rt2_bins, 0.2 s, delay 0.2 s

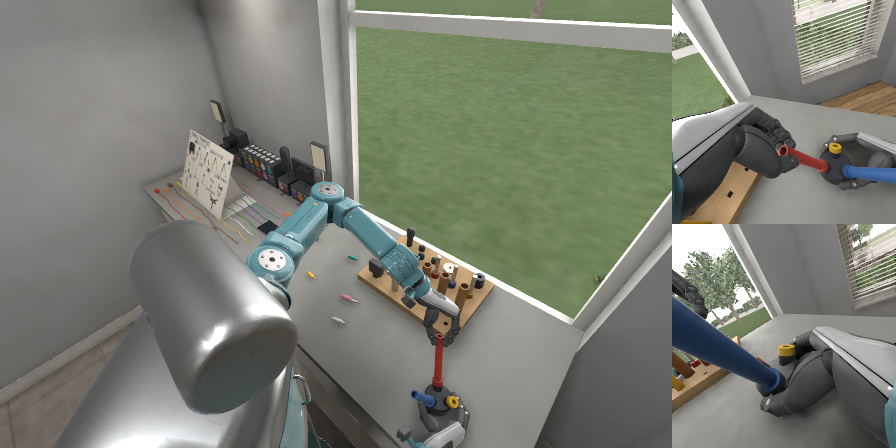R 458 156 17, -3 93 -36, 100 4 0, 61, tips 15 8 124, 23 83 125, 6 84 125. L 456 243 148, -1 -43 -90, -99 -15 8, 9, tips 15 -33 124, 24 -56 125, 7 -58 125. Base. Camera 286 -167 863, -11 75 -65, 99 9 -6

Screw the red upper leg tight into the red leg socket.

0 128 128 128 128 128 128 133 128 128 128 128 128 128 128 128 128 128 128 128 130 109 92 255 128 128 128 128 128 128 128 128 128 128 128 128
